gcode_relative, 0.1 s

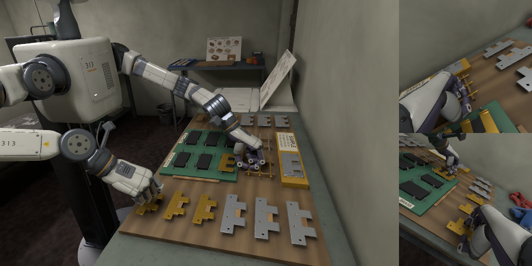R 398 -293 885, -2 24 -97, 100 5 -1, 13, tips 17 27 107, 17 67 108, 6 44 74, -10 40 66, -21 39 60. L 669 -114 866, 4 -25 -97, -100 6 -6, 0, tips 18 -39 107, 19 -54 109, 6 -43 74, -10 -40 66, -21 -39 60. Base. Camera 669 -704 1296, -23 86 -45, 97 22 -6

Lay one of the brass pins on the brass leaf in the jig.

T1 G91 G1 X0.0 Y0.0 Z0.0 A0.0 B0.0 C0.0 S13.3
T2 G91 G1 X-2.1 Y0.0 Z8.7
T2 M100 (thumb) 1.0 -2.6 -1.7
T2 M100 (index) 1.0 2.3 -1.6
T2 M100 (middle) 0.0 0.0 -2.0
T2 M100 (ring) 0.0 0.0 -2.0
T2 M100 (little) 1.0 0.0 -2.0
